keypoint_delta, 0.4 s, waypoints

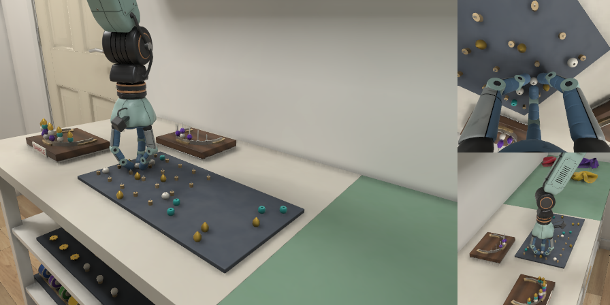R -196 280 672, 1 100 1, -85 0 53, 15, tips 0 -15 146, 13 8 146, -13 8 147. Base. Camera 303, 1 35 94, 100 -4 0

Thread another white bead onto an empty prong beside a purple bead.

R500501500488499509513499493t500506499i493496498m507496498 B500500500
